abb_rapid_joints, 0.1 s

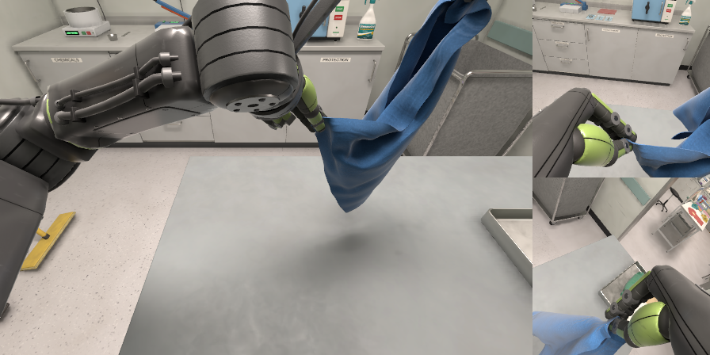R joints 153 16 -134 60 110 -109 86, 490 -258 1307, 0 2 -100, 36 -93 -1, 0, tips 15 38 125, 26 47 125, 7 49 127, -10 43 56, -22 42 51. L joints 96 14 -63 115 54 -102 124, 444 -74 1150, 25 -59 -77, -93 -37 -1, 0, tips 15 -41 125, 25 -47 125, 6 -48 126, -10 -43 56, -22 -42 51. Torso joints 370. Base. Head 0 42. Camera 106 -1 1345, 74 0 -67, 0 -100 0
T_ROB_R: MoveAbsJ [153.3,15.9,-134.0,60.2,110.4,-108.7,85.8], vmax, fine, tool0;
T_ROB_R: g_MoveTo 0.0;
T_ROB_R: Set_thumb [14.7,38.4,124.9];
T_ROB_R: Set_index [26.4,47.3,124.8];
T_ROB_R: Set_middle [7.4,49.2,126.7];
T_ROB_R: Set_ring [-10.0,42.9,55.8];
T_ROB_R: Set_little [-21.9,41.8,50.7];
T_ROB_L: MoveAbsJ [96.2,13.5,-63.0,114.7,53.9,-102.2,124.3], vmax, fine, tool0;
T_ROB_L: g_MoveTo 0.0;
T_ROB_L: Set_thumb [14.6,-41.3,124.8];
T_ROB_L: Set_index [25.2,-47.1,124.7];
T_ROB_L: Set_middle [6.5,-48.5,126.1];
T_ROB_L: Set_ring [-10.2,-42.8,55.7];
T_ROB_L: Set_little [-22.0,-42.1,51.1];
Set_torso [369.9];
Set_base [0.0,0.0,0.0];
Set_head [0.0,42.0];

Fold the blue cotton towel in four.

T_ROB_R: MoveAbsJ [154.0,19.2,-132.5,66.5,109.3,-106.8,87.5], vmax, fine, tool0;
T_ROB_R: g_MoveTo 0.4;
T_ROB_R: Set_thumb [19.0,68.4,110.5];
T_ROB_R: Set_index [20.0,35.5,119.8];
T_ROB_R: Set_middle [3.8,33.0,117.2];
T_ROB_R: Set_ring [-10.1,43.1,55.7];
T_ROB_R: Set_little [-21.5,41.8,50.7];
T_ROB_L: MoveAbsJ [104.5,16.6,-63.6,109.6,65.8,-101.0,115.4], vmax, fine, tool0;
T_ROB_L: g_MoveTo 0.5;
T_ROB_L: Set_thumb [18.8,-71.6,109.9];
T_ROB_L: Set_index [18.6,-33.9,118.3];
T_ROB_L: Set_middle [4.4,-33.0,116.3];
T_ROB_L: Set_ring [-10.7,-42.1,56.0];
T_ROB_L: Set_little [-21.5,-41.6,51.8];
Set_base [0.0,-0.2,0.0];
